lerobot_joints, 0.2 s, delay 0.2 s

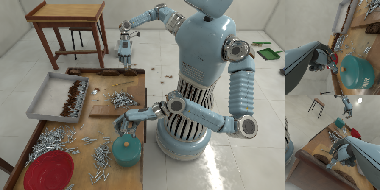R joints -50 59 47 120 -65 61 115, 263 -397 85, -7 -7 -100, 69 72 -10, 45, tips 16 57 128, 25 118 127, 6 119 127, -9 63 71, -20 61 62. L joints 50 43 -31 113 37 -60 -11, 632 43 148, 47 23 -85, -55 83 -7, 34, tips 16 -63 127, 25 -114 127, 7 -114 127, -9 -63 70, -21 -61 61. Torso joints 264. Camera 855 366 782, -48 -50 -72, -72 69 0
{"right_j1.pos": -50.5, "right_j2.pos": 58.9, "right_j3.pos": 46.5, "right_j4.pos": 120.1, "right_j5.pos": -64.8, "right_j6.pos": 60.7, "right_j7.pos": 114.6, "right_grip.pos": 41, "right_thumb_x.pos": 16.0, "right_thumb_y.pos": 57.0, "right_thumb_z.pos": 127.6, "right_index_x.pos": 25.4, "right_index_y.pos": 118.1, "right_index_z.pos": 127.4, "right_middle_x.pos": 6.4, "right_middle_y.pos": 118.6, "right_middle_z.pos": 127.2, "right_ring_x.pos": -9.2, "right_ring_y.pos": 62.9, "right_ring_z.pos": 71.0, "right_little_x.pos": -20.4, "right_little_y.pos": 60.7, "right_little_z.pos": 62.3, "left_j1.pos": 50.1, "left_j2.pos": 42.8, "left_j3.pos": -30.9, "left_j4.pos": 112.8, "left_j5.pos": 36.8, "left_j6.pos": -59.8, "left_j7.pos": -10.5, "left_grip.pos": 32, "left_thumb_x.pos": 16.2, "left_thumb_y.pos": -63.1, "left_thumb_z.pos": 126.9, "left_index_x.pos": 25.2, "left_index_y.pos": -113.8, "left_index_z.pos": 126.9, "left_middle_x.pos": 6.6, "left_middle_y.pos": -113.9, "left_middle_z.pos": 126.7, "left_ring_x.pos": -9.3, "left_ring_y.pos": -62.9, "left_ring_z.pos": 69.9, "left_little_x.pos": -20.9, "left_little_y.pos": -61.1, "left_little_z.pos": 60.5, "t1.pos": 264.2}

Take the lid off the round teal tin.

{"right_j1.pos": -49.4, "right_j2.pos": 58.2, "right_j3.pos": 46.3, "right_j4.pos": 120.0, "right_j5.pos": -65.7, "right_j6.pos": 61.9, "right_j7.pos": 114.6, "right_grip.pos": 41, "right_thumb_x.pos": 16.1, "right_thumb_y.pos": 58.2, "right_thumb_z.pos": 127.0, "right_index_x.pos": 25.3, "right_index_y.pos": 119.1, "right_index_z.pos": 127.4, "right_middle_x.pos": 6.3, "right_middle_y.pos": 119.6, "right_middle_z.pos": 127.2, "right_ring_x.pos": -9.4, "right_ring_y.pos": 62.9, "right_ring_z.pos": 71.4, "right_little_x.pos": -19.5, "right_little_y.pos": 60.9, "right_little_z.pos": 62.7, "left_j1.pos": 50.0, "left_j2.pos": 42.6, "left_j3.pos": -31.1, "left_j4.pos": 112.4, "left_j5.pos": 36.6, "left_j6.pos": -59.5, "left_j7.pos": -10.7, "left_grip.pos": 37, "left_thumb_x.pos": 16.2, "left_thumb_y.pos": -61.1, "left_thumb_z.pos": 127.4, "left_index_x.pos": 25.7, "left_index_y.pos": -116.8, "left_index_z.pos": 127.4, "left_middle_x.pos": 6.8, "left_middle_y.pos": -117.0, "left_middle_z.pos": 127.2, "left_ring_x.pos": -9.4, "left_ring_y.pos": -62.8, "left_ring_z.pos": 71.7, "left_little_x.pos": -20.4, "left_little_y.pos": -61.0, "left_little_z.pos": 63.0, "t1.pos": 263.8}
